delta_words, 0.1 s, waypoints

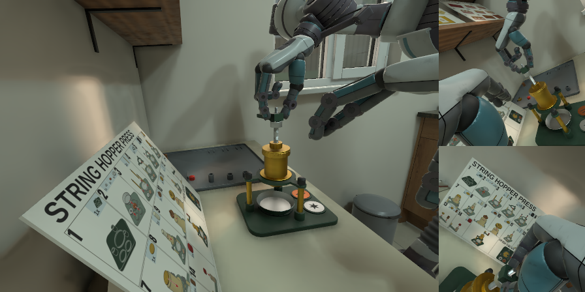R 129 72 473, -7 100 4, -98 -6 -21, 12, tips 22 34 153, 23 81 155, 9 54 88. L 198 109 251, -27 90 35, 54 45 -71, 119, tips 21 14 152, 30 -130 154, 6 -130 154. Base. Camera 344, -2 30 95, 100 7 0

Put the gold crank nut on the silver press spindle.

R up 7 tipaway 0 open 1t500500500i500500500m499500504 L down 1 tipaway 0t500500500i500500500m500500500 B500500500
